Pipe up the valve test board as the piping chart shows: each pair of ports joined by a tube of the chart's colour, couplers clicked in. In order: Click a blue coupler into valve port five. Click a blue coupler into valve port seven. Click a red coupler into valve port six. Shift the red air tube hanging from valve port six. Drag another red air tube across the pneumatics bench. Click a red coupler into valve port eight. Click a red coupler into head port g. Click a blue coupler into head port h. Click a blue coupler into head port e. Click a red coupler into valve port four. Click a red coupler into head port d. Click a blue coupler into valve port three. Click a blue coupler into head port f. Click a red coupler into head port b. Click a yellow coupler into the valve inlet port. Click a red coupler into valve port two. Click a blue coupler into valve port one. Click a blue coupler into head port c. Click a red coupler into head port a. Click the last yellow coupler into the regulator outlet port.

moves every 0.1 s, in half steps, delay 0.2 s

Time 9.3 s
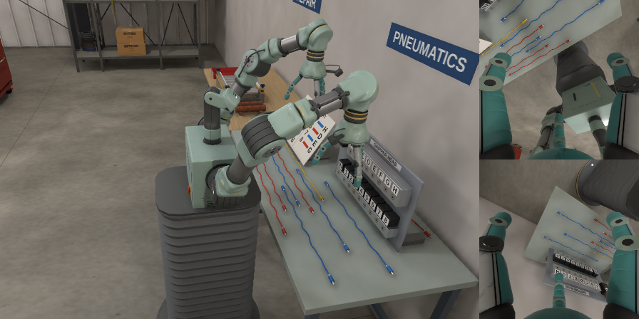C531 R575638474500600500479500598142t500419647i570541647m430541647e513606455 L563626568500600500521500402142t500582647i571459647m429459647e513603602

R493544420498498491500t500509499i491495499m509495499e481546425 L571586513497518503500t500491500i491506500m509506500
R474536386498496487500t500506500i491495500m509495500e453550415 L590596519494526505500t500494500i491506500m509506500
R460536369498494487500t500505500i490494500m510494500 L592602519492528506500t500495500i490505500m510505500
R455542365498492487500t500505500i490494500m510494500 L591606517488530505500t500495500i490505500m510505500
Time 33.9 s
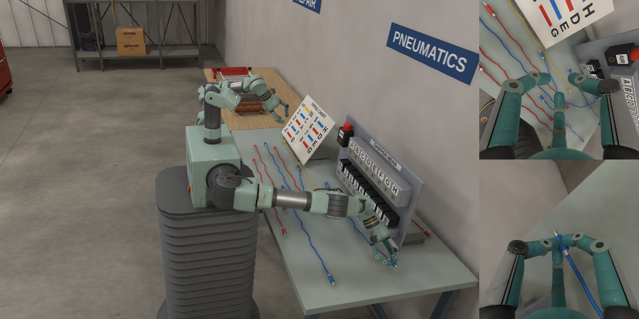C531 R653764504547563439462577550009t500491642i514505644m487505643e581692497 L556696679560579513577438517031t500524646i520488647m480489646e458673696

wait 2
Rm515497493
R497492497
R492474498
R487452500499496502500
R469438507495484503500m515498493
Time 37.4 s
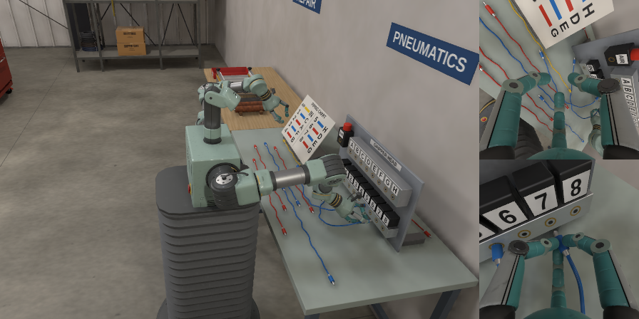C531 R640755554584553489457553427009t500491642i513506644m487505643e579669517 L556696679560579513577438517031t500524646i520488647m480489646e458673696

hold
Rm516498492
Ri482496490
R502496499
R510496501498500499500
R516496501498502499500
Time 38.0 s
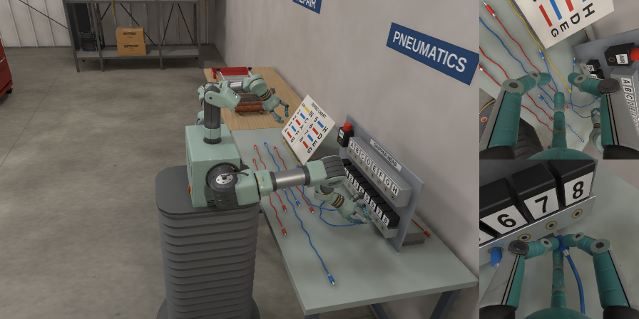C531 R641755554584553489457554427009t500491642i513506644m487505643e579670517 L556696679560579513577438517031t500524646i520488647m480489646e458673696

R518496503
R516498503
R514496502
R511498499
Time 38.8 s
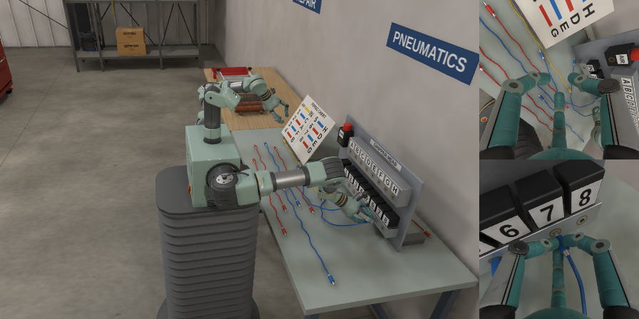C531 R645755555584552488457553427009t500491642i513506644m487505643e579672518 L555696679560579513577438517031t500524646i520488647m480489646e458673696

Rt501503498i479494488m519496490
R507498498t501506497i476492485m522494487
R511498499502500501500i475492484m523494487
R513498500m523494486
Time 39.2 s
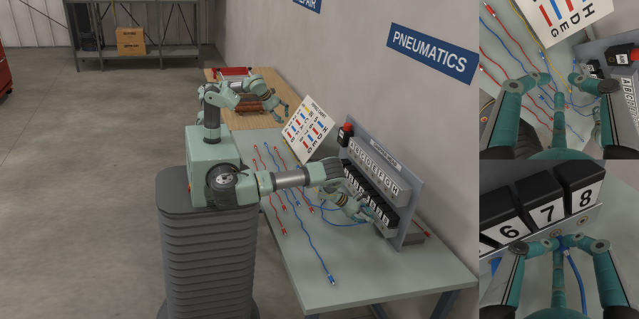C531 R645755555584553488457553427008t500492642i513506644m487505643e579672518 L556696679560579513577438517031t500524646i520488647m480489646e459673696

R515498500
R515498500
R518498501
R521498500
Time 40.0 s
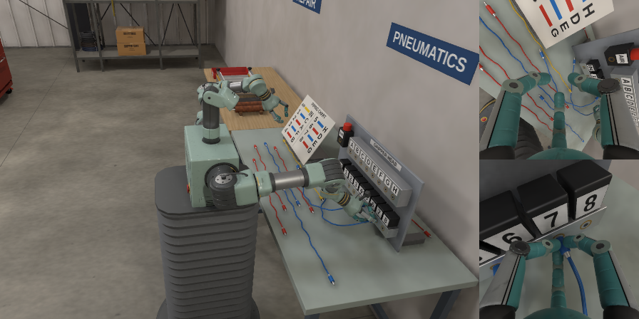C531 R648755556584553488456553428007t500494640i512508643m487505643e579673518 L555695679561579513577438516031t500524646i520488647m480489646e459673696

Rt500506496i481487487m519491488
R513500498i481487488
R507502496t500505497m519494489
R496502493t500503499m518496490
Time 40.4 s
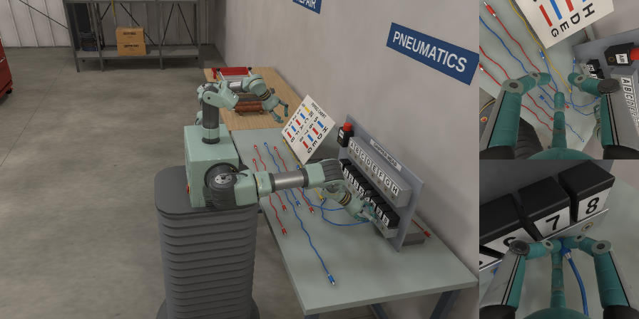C531 R649755556584553488456553428003t500497638i512507643m488501642e579674518 L555695679561578513577438516031t500524646i520488647m480489646e459673696

R492502493
R488502492
R485502493
hold
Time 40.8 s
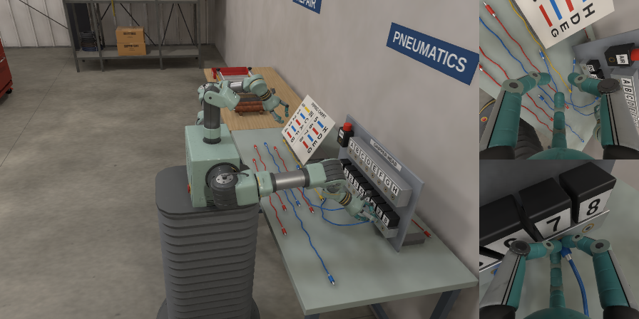C531 R649755556584553488457553427004t500495640i512505643m488499642e579673517 L556696679560579513577438517031t500524646i520488647m480489646e459673696

hold
Rt500508497i479491487m520497489
Rm520497489
Rt500509496i478491486
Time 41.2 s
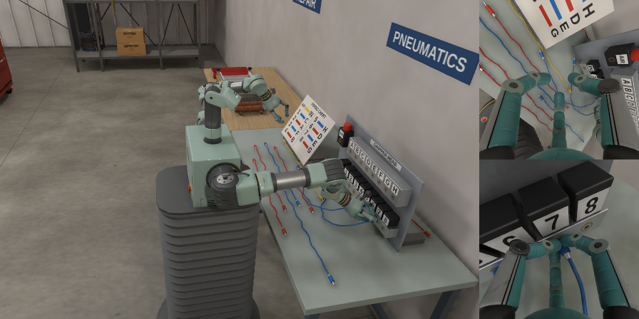C531 R648755556584552488457554427003t500495641i512503644m489498642e579673517 L556696679560579513577438517031t500524646i520488647m480489646e458673696

Rm519493488
R495500496t500505497i482493489m515495491 L498504480
R499498498t500494502i494500497m503502499 L498516460
R501498498t500484505i506507502m492509503 L504524439503510503500
R499498498t500482505i509509503m489511504 L513528429505522506500
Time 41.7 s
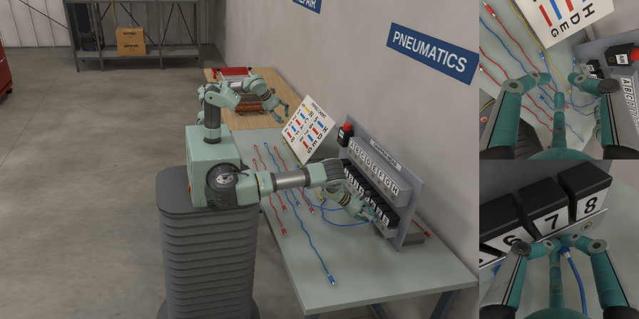C531 R648755556584553488457553427004t500494641i511503644m489498642e579673517 L556697677560579513577438517031t500524646i520488647m480489646e459673696

R497498497t500485504i511510503m489510504 L521526425508536509500
R499496498t500485504i506505501m495510502 L526526426507544511500
R496494501t500486505i502501500m499506501 L526526426507548511500
R489490503t500485505m501503500 L526526426505550510500
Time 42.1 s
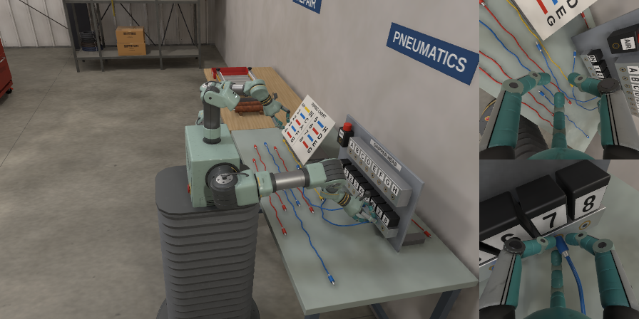C531 R647755555584553488456553428027t500484643i521513647m478509646e579673517 L558701666559580507580441503031t500524646i520488647m480489646e464669696

R476482511t500484505m501500500 L523526425504550507500
R462472522t500485505 L519526422504550507500
R439460536504500501500t500487504 L516528419502550507500
R416446542508500502500e483442530 L513528414500550506500e553474489
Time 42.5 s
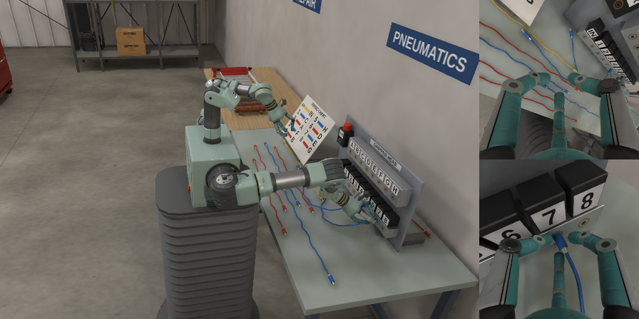C531 R645754556584553488456553427033t500476646i521512646m479512647e579670518 L562705656555583496581445482031t500524646i520488647m480489646e471664695

R406434515513502504500t500506499 L510530411498550506500
R409426475519504506500t500509498 L509530409496548505500
R428424428522506509500t500509498 L505532407494548507500
R446426396524506509500 L504530403492548506500
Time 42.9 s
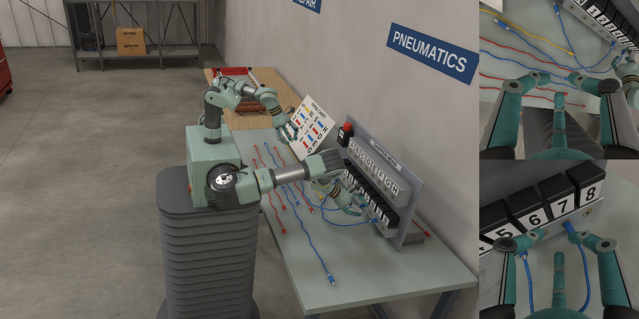C531 R633746562583554491456556430036t500470648i521512646m479512647e576660519 L564710643549585482575448460031t500524646i520488647m480489646e479661693

R459430379526506510500 L501532400491550503500
R463434374526506510500e479442335 L498532397487550502500
R463434374528508512500e470464315 L492534395485548502500e565506484
R462434376527508514500e461494296 L489536392483548501500e570510482
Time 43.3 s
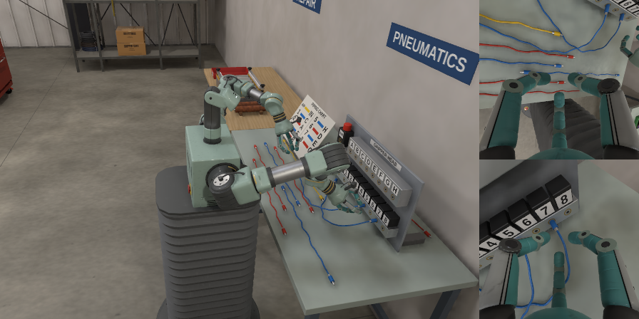C531 R624735547580559496451562439032t500476647i521512646m479512647e575648497 L565716627540586467564448443031t500524646i520488647m480489646e489660691

R463434374527510514500e448518284 L485536389482546499500e573516480
R465434373527510514500e431534287 L483538382478546497500e580528478
R466434371525510514500 L481542377476544497500e580538476
R465434373525510514500e400540317 L478546372472542496500e583548473
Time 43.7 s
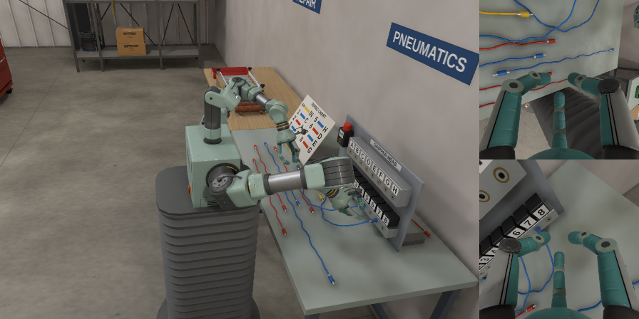C531 R619725528576565501443566451032t500476647i521512646m479512647e567648464 L563722610528582450548443433031t500524646i520488647m480489646e499662688

R465434374524510516500e389544335 L475552374473536494500
R464434376523510515500 L473558375471532491500
R464434378523510515500 L471570381474526490500
R464434378521510515500e385560390 L470580386479522487500
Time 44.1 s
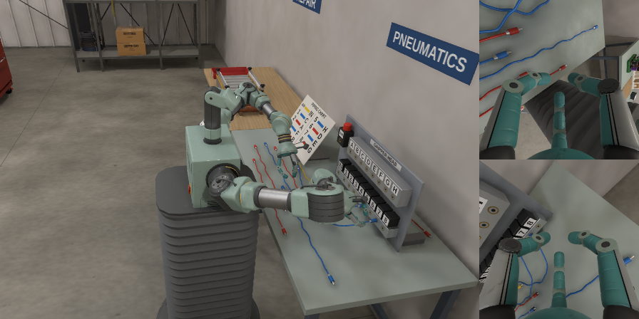C531 R613716508570571507436567463032t500476647i521512646m479512647e550654436 L560729590517574435532433433031t500524646i520488647m480489646e512669684

R466434379519510514500e390566406 L465594400486518485500
R464436376516510515500 L463606416490514484500
R466440385513510512500 L465610437494510486500
R469444397511508512500 L471608458498506487500
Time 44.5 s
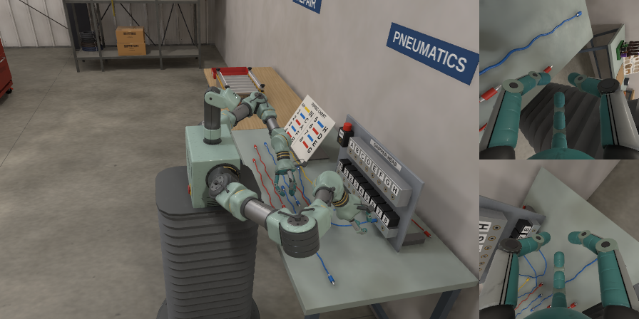C531 R607704486564576512428565476032t500476647i521512646m479512647e532664420 L555744570513565425518424437031t500524646i520488647m480489646e524681677

R474454419508506509500 L482590476
R481464440 L490568484
R486476462503502503500 L497544491
R491486481501502502500
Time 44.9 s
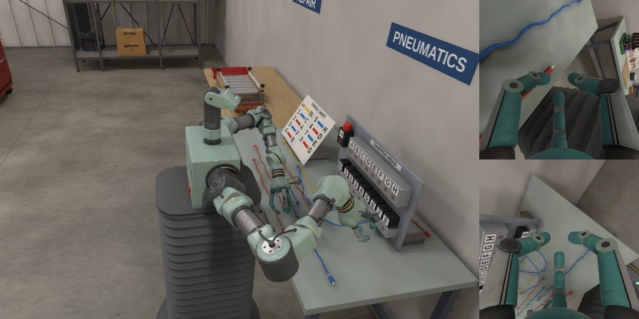C531 R603698472561578514424562482032t500476647i521512646m479512647e522672414 L552759565514563424512423438031t500524646i520488647m480489646e526698673

hold
hold
hold
hold
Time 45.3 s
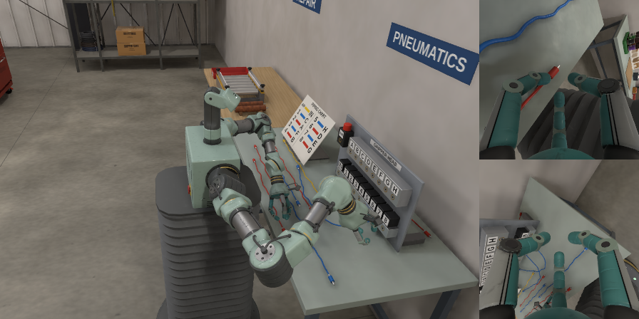C531 R602696468560579514423562483032t500476647i521512646m479512647e520673413 L552763564514563424512423438031t500524646i520488647m480489646e526702673

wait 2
R496496505 L495498503
L494498505
hold
L497498503
hold
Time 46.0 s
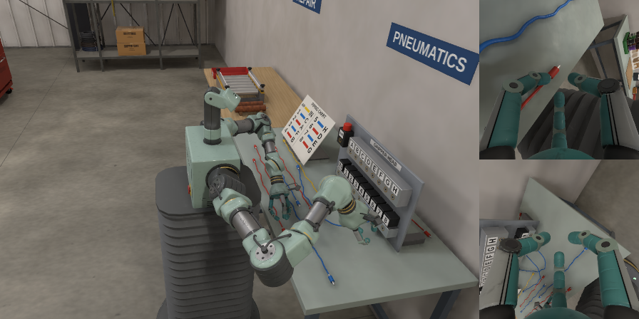C531 R602696469560579514423562483032t500476647i521512646m479512647e521672413 L551763564515563424512423438031t500524646i520488647m480489646e526702673

hold
L498498499
L498504491
L502508480
L503516470
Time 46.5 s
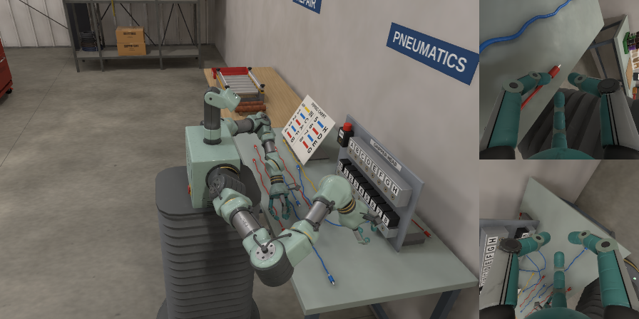C531 R602696469560579514423562483032t500476647i521512646m479512647e521672413 L552763564515563424512423438031t500524646i520488647m480489646e526702673

L505518464502498501500e524530468
L505522464
L504522466
L501522475
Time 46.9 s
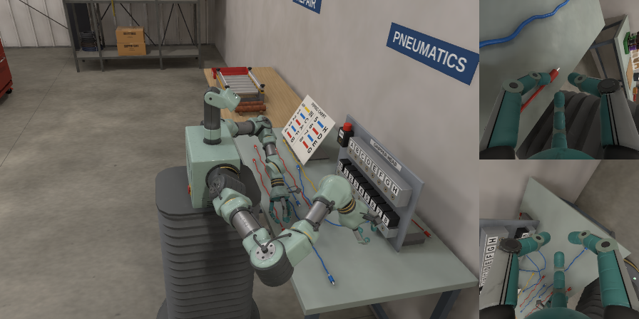C531 R602696469560579514423561483032t500476647i521512646m479512647e521672413 L553766560515564424512423437031t500524646i520488647m480489646e529706668

L501520484
L500516494
L499512498
L498508499
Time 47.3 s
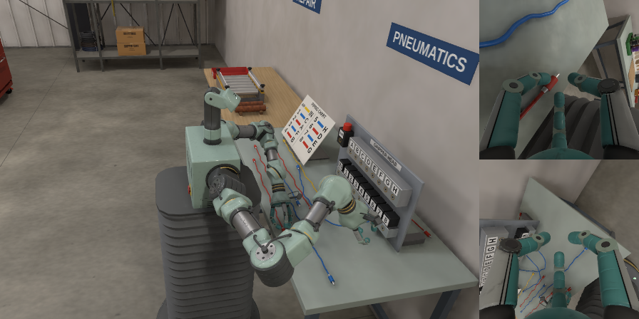C531 R602696469560579514423561483032t500476647i521512646m479512647e521672414 L553770555515564425513423437031t500524646i520488647m480489646e530711665

L498506501
L498506501
L498504501t500498500i499501500m502501500
L496506501t500497499i495503498m505502498
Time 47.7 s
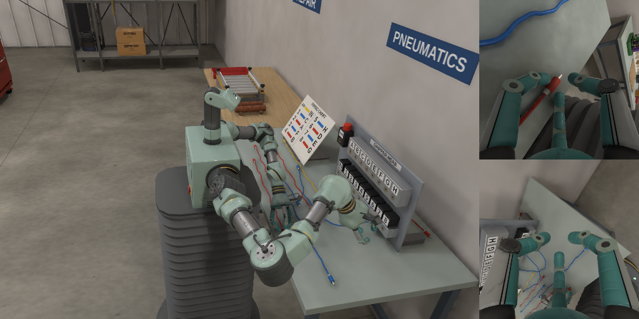C531 R602696469560579514423562483032t500476647i521512646m479512647e521672414 L553771555515564425513423437031t500524646i520488647m480489646e530712665

L496508501t500498500i497502500m502501500
L498510501i498502499m502501499
L498510501t500494498i493505497m508504497
L498508501t500500501i499500500m500500501
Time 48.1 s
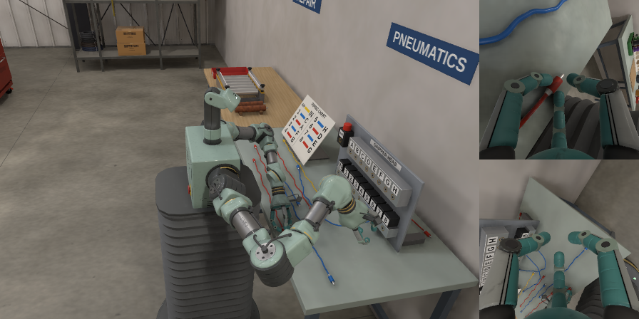C531 R602696469560579514423562483032t500476647i521512646m479512647e521672413 L553773555515564425513423437025t500521646i517490646m483490646e530713665

Lt500496498i494503497m505503498
Lt500492496i488506494m511505495
Lt500491496m512505494
Lt500493497i487505494m513505494
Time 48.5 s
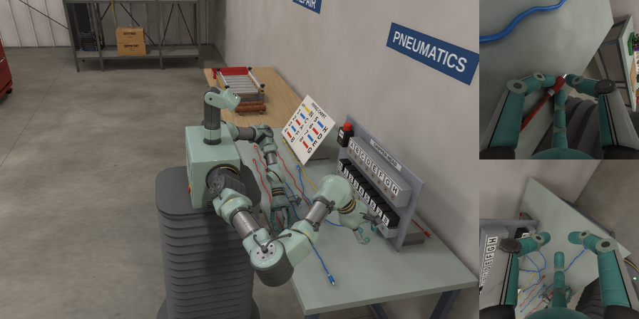C531 R602696469560579514423562483032t500476647i521512646m479512647e521672414 L553774555515564425512423437014t500516644i514494644m486494644e530713665

Lt500495498i486505493m514505493
Lt500496498
L498496501i485504492m514504492
L498488501
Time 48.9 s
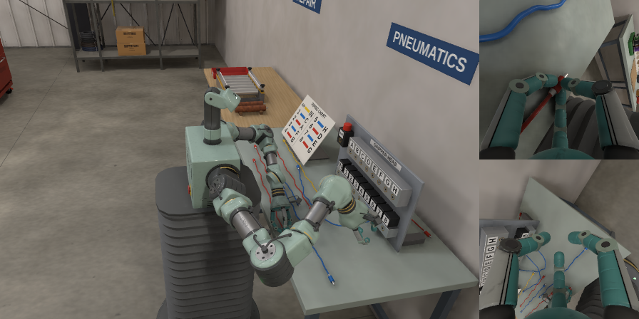C531 R602696469560579514423561483032t500476647i521512646m479512647e521672413 L553774555515564425513423437010t500511642i513496644m487496644e529714665

L498478501
L498466499
L498456499
L496450499e511466503
